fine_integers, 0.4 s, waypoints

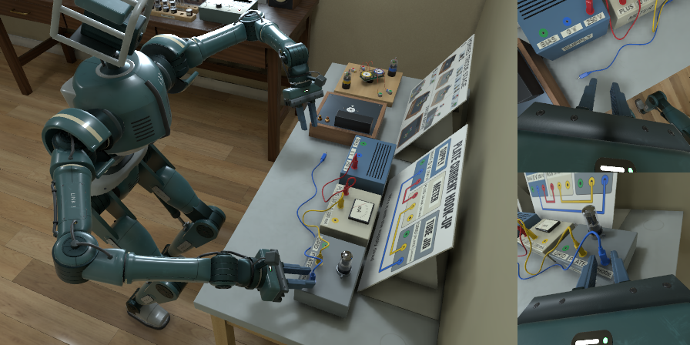R 666 -241 78, 76 51 -40, 56 -83 0, 26. L 512 229 148, 35 -28 -89, -64 -77 -1, 26. Base. Camera 797 -803 964, -29 66 -69, 92 39 -2
66616,-24059,7838,-22884,-6976,-14937,2577,51208,22899,14787,27468,-9931,6531,2571,0,0,0

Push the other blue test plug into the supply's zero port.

65666,-24786,8223,-22918,-7013,-14933,2577,51412,22855,14326,27473,-10880,5832,6570,9,-5,-1
